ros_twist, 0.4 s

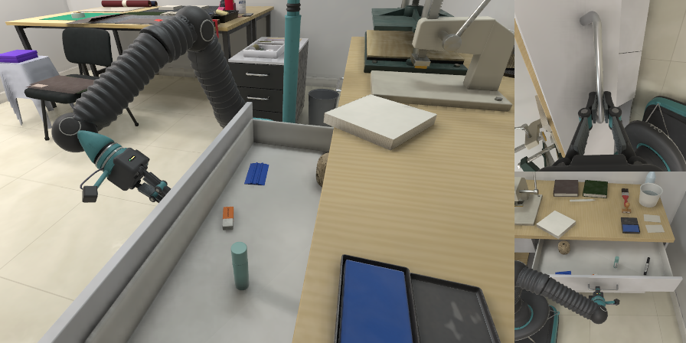R 554 32 48, 1 82 -57, 0 -57 -82, 9. Camera 950 350 443, -78 -25 -57, -29 96 -2

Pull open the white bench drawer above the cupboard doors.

twist: {linear: {x: -0.001, y: -0.054, z: 0.000}, angular: {x: 0.01, y: 0.02, z: -0.02}}
gripper: {position: 0.031}
